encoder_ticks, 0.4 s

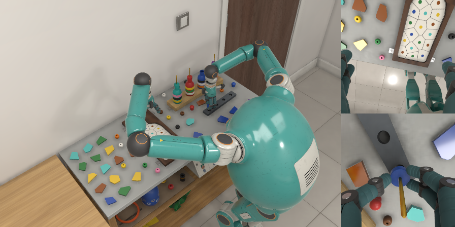R joints 90 68 -70 121 85 -84 -77, 425 -182 55, 0 0 -100, -87 49 0, 20, tips 0 -18 145, 12 19 146, -12 19 146. L joints 115 78 -70 105 -72 99 -35, 476 240 252, 0 0 -100, 0 -100 0, 126, tips 0 75 145, 12 -74 147, -12 -74 147. Torso joints 415. Base. Camera -371 991 1434, 48 -51 -71, -76 -65 -4
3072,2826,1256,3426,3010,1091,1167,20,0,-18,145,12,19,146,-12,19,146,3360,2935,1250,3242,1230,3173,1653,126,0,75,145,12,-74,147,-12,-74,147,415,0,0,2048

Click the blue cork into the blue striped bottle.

3130,2868,1311,3387,3110,1029,1145,5,0,-2,139,12,7,142,-12,7,142,3360,2935,1250,3241,1230,3173,1652,126,0,75,145,12,-74,147,-12,-74,147,415,0,0,2048
